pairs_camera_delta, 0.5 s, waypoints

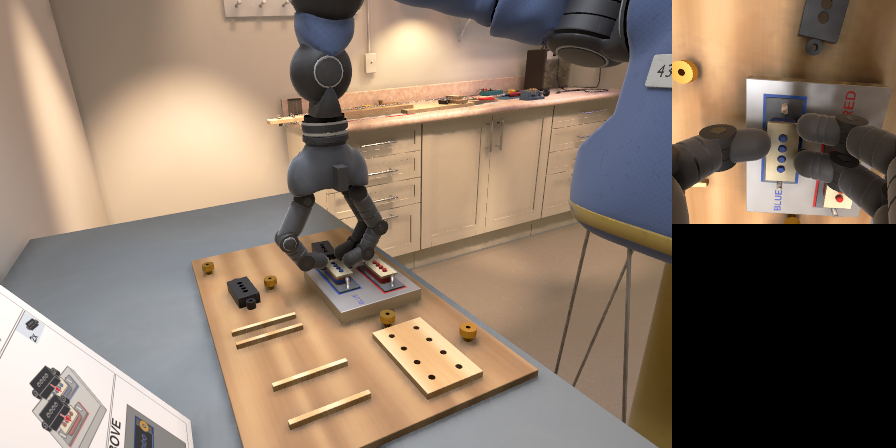R -3 58 613, 6 93 35, 91 -19 36, 17, tips 0 -21 159, 15 19 160, -15 19 160. Camera 319, -6 -93 -36

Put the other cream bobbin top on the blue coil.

position x=+0 y=+2 z=+0 rotation rx=-0.1 ry=+0.6 rz=-0.2 grip=+5 thumb thumb_x=+0 thumb_y=-3 thumb_z=+0 index index_x=+0 index_y=+3 index_z=+0 middle middle_x=+0 middle_y=+3 middle_z=+0
